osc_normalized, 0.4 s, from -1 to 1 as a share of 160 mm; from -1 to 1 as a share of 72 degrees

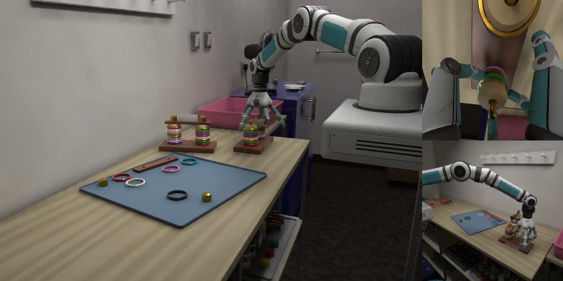R 553 -521 74, -1 1 -100, 74 -68 -1, 55, tips 0 -36 136, 100 -32 139, 21 29 136, -20 28 135, -100 -32 139. Base. Camera 36 965 443, 43 -86 -27, -89 -45 0

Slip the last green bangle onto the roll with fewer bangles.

[0.002, 0.000, -0.048, 0.000, 0.000, 0.000, 0.50, 0.000, 0.000, 0.000, 0.000, 0.000, 0.000, 0.000, 0.000, 0.000, 0.000, 0.000, 0.000, 0.000, 0.000, 0.000, 0.000, 0.000, 0.000]
